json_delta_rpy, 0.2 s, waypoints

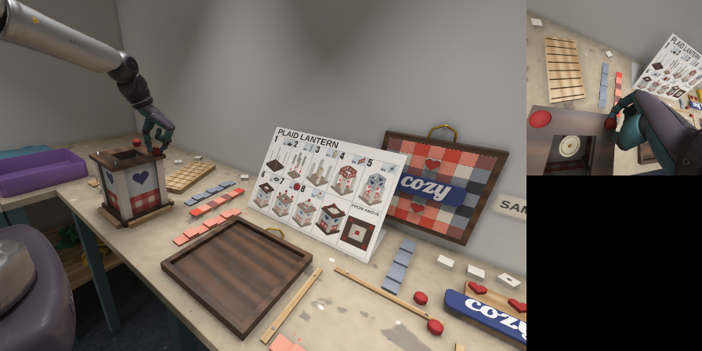R 462 334 213, -24 10 -97, 91 -31 -26, 9, tips 9 30 123, 22 61 125, 6 45 63, -10 43 56, -22 42 51. Base. Camera 152 -400 466, 67 62 -41, 69 -72 4

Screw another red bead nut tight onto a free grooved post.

{"arm": {"position": {"x": -1.6, "y": -0.3, "z": -0.4}, "rotation": {"roll": -0.4, "pitch": 0.1, "yaw": -60.7}, "grip": 0.00, "thumb": {"thumb_x": 12.0, "thumb_y": 17.2, "thumb_z": -5.3}, "index": {"index_x": -4.3, "index_y": -12.7, "index_z": -4.9}, "middle": {"middle_x": -0.1, "middle_y": -0.7, "middle_z": 1.0}, "ring": {"ring_x": 0.0, "ring_y": -0.4, "ring_z": 0.0}, "little": {"little_x": 0.7, "little_y": -0.8, "little_z": 0.7}}, "base": {"forward": -0.2, "left": 0.4, "turn_left": 0.0}}
